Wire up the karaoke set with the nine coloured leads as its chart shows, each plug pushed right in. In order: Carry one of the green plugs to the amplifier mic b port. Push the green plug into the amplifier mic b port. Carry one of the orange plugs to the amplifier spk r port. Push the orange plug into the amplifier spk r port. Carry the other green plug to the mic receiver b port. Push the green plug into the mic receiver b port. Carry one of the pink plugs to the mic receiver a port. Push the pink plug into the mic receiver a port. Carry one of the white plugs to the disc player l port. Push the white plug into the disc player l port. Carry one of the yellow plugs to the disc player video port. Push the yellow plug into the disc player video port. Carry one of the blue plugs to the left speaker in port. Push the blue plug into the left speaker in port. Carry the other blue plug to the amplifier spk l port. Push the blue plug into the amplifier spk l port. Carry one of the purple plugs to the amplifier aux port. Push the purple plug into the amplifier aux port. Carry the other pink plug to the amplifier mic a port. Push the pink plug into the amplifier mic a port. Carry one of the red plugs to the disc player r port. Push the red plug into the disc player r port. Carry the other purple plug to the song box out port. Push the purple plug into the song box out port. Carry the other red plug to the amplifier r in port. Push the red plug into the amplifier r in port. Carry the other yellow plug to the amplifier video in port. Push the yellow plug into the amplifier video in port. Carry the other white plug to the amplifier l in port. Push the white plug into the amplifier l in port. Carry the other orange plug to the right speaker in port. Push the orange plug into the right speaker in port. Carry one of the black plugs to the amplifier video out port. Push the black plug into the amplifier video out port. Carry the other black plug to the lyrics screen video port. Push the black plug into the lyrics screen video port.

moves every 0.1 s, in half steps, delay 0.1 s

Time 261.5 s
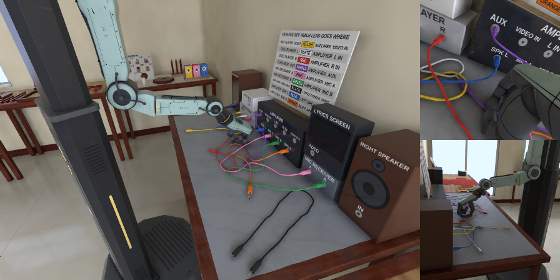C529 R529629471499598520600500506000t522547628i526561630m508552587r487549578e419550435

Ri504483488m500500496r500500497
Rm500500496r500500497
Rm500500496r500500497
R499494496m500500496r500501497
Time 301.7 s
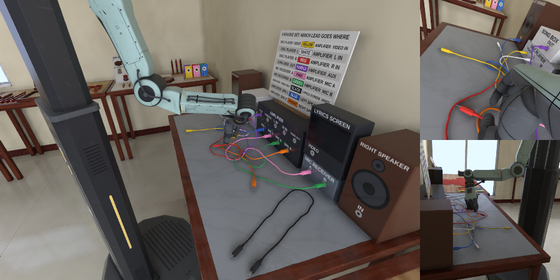C529 R510619461471596504513500599009t522536629i523577631m508552589r486549580e444548434

R467514503500508500500
R467518503500508500500
R473524503500506500500
R484526502
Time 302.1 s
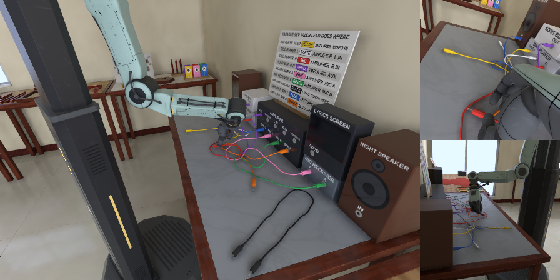C529 R503623461471596506519500598009t522536629i523577631m508552589r486549580e436550435

R490524501498502501500
R496520499
R497516499
R500512500
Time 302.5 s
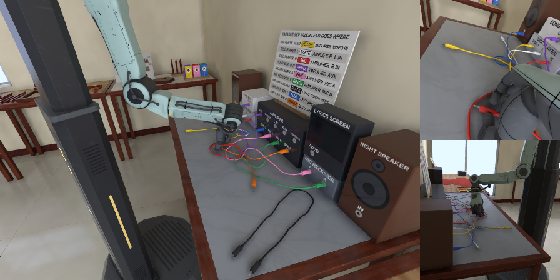C529 R501627462471595505520501598009t522536629i523577631m508552589r486549580e434550435

hold
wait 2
Rt499502500i500498500
R500502500t500505500i501495500
hold
